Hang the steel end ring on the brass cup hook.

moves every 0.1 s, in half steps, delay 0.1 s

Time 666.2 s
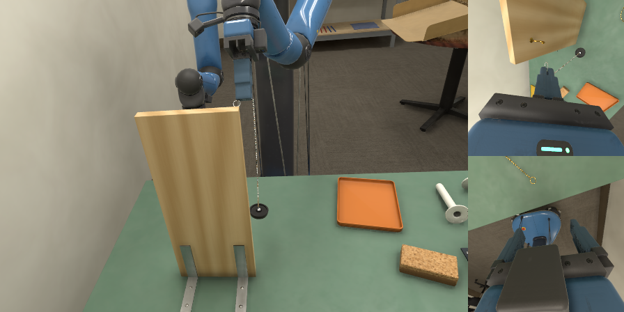C533 R459642481500600500402500521094e466609557 L497564396496582443515557580002e532569481

L478498486500492506500
L482498490499494504500
L487498493500496503500
L493498496500498503500
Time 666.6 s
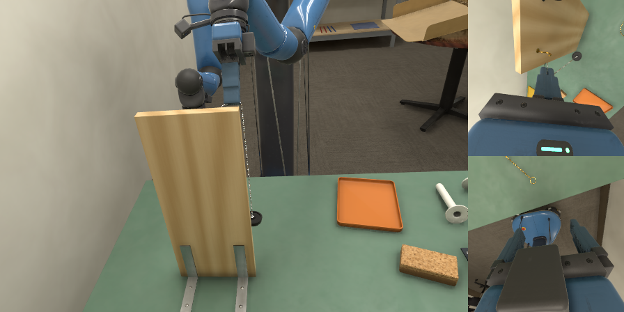C533 R459642481500600500402500521094e466609557 L492564393495582443508557582002e529565480

L497500497
hold
hold
hold
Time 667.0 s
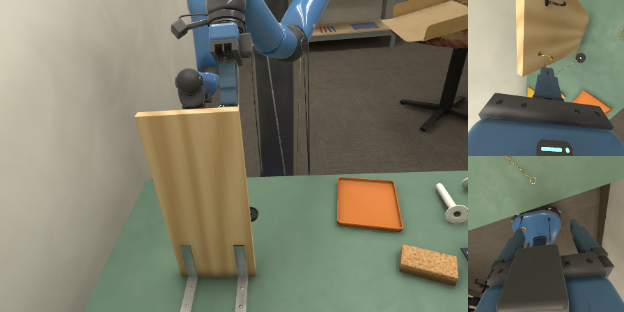C533 R459642481500600500402500521094e466609557 L491564392495582443507557582002e529564479

hold
hold
hold
hold
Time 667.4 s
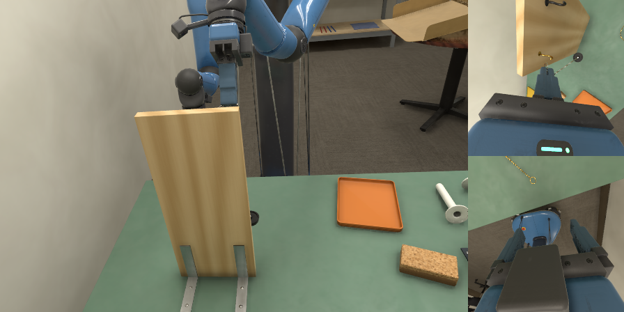C533 R459642481500600500402500521094e466609557 L491564392495582443507557582002e529564479

hold
hold
hold
hold
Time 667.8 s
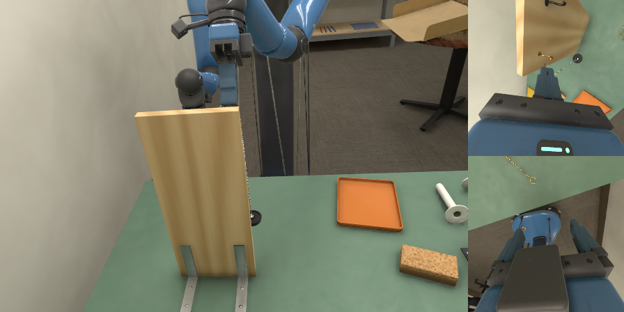C533 R459642481500600500402500521094e466609557 L491564392495582443507557582002e529564479

hold
hold
L497500497
L494504494
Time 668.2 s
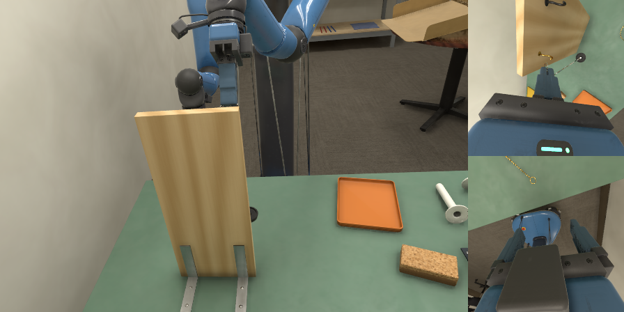C533 R459642481500600500402500521094e466609557 L491564392495582443507557582002e529564479

L492510491
L489514491
L493516496
L497516500
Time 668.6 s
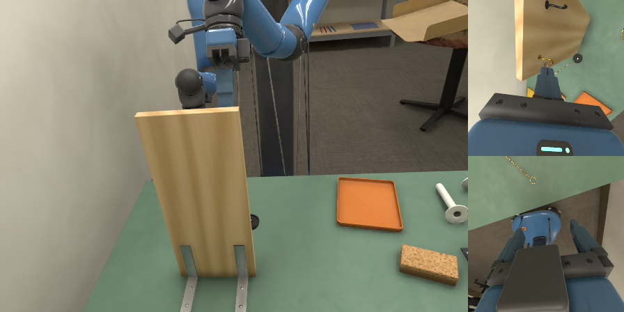C533 R459642481500600500402500521094e466609557 L489566390495582443507557582002e529563479

L501516504
L503514506
L507510504
L508508500
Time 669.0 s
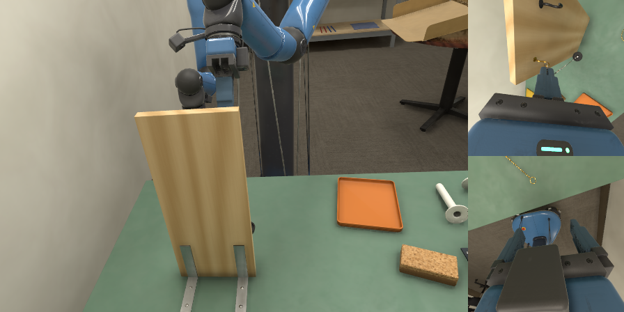C533 R459642481500600500402500521094e466609557 L489570391495582443507557582002e529565480

L509510494
L509512489
L506514489
L502516490
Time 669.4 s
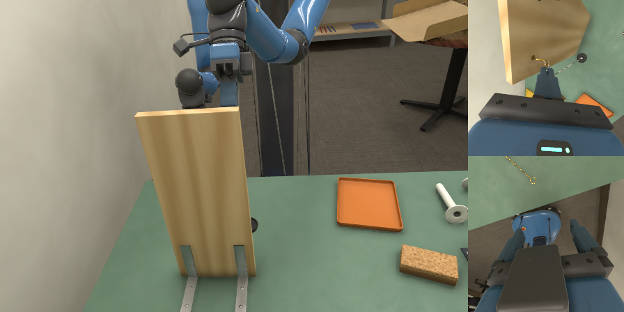C533 R459642481500600500402500521094e466609557 L491572390495582443507557582002e530566480

L499514490
L497508491
L499502496
hold
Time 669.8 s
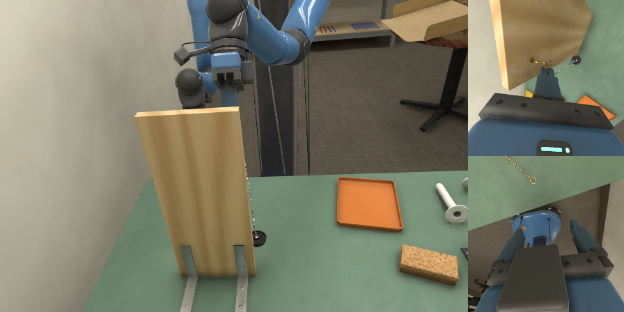C533 R459642481500600500402500521094e466609557 L490575387495582443507557582002e531566480

L500500500
hold
hold
hold
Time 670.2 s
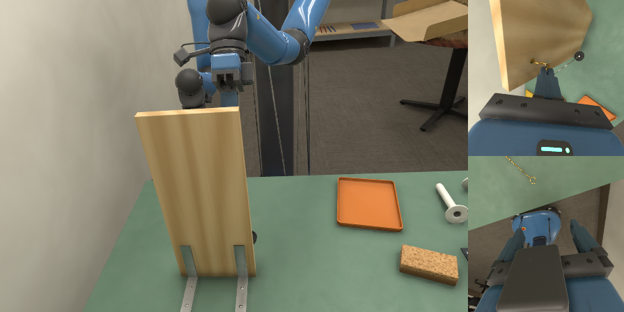C533 R459642481500600500402500521094e466609557 L490576387495582443507557582002e531566480

hold
hold
hold
hold
